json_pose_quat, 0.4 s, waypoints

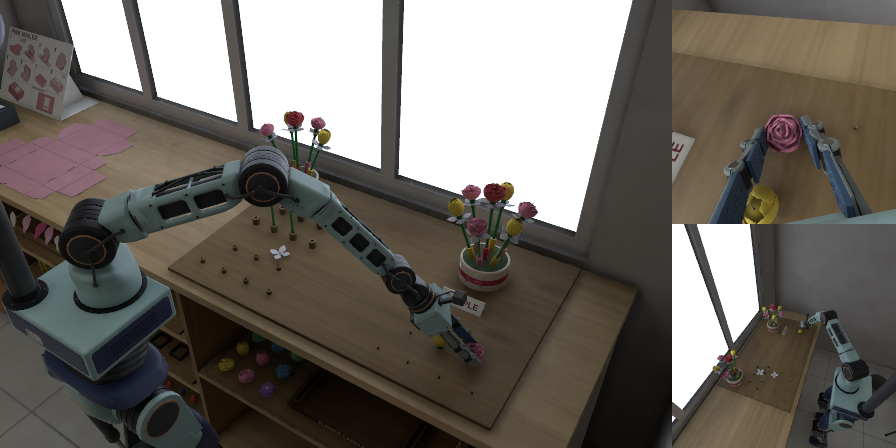R 464 -637 51, 30 -53 -79, -87 -50 0, 45. Base. Camera -507 -971 1152, 65 47 -60, 56 -83 -3
{"arm": {"position": [0.464, -0.637, 0.051], "rotation": [0.164, 0.819, -0.472, 0.280], "gripper": 0.045}, "base": [0.000, 0.000, 0.000]}

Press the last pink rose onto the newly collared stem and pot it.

{"arm": {"position": [0.474, -0.614, 0.088], "rotation": [0.157, 0.831, -0.452, 0.285], "gripper": 0.039}}
